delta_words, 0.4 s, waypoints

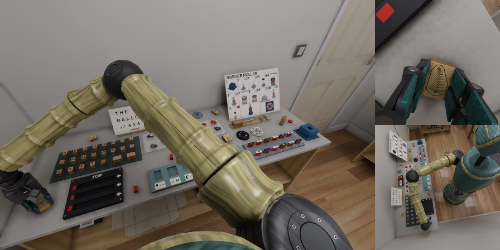R -586 656 294, -1 100 0, -60 -1 -80, 34. Base. Head -40 40. Camera 681, 0 64 76, 100 0 0

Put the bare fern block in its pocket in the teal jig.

R up 19 tipaway 0 close 8 B500500500
